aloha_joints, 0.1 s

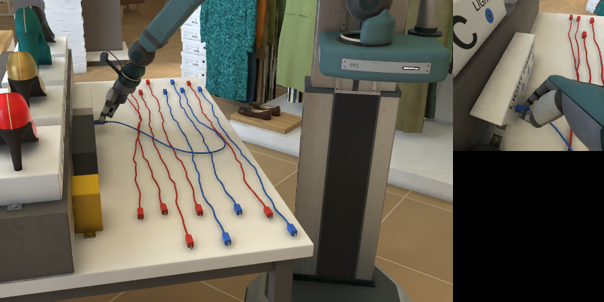R joints 96 74 65 13 86, 17 -719 39, 56 -40 -72, -83 -25 -50, 0, tips 14 37 123, 16 58 126, 7 45 62. Torso joints 699. Base. Camera 1488 -174 628, -91 -11 -41, -13 99 2
[1.679, 1.290, 1.128, 0.232, 1.497, 0.00, 0.014, 0.037, 0.123, 0.016, 0.058, 0.126, 0.007, 0.045, 0.062, 0.699, 0.000, 0.000, 0.000]

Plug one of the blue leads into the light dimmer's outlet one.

[1.678, 1.286, 1.151, 0.175, 1.459, 0.00, 0.019, 0.063, 0.111, 0.022, 0.028, 0.111, 0.006, 0.045, 0.063, 0.699, 0.000, 0.000, 0.000]
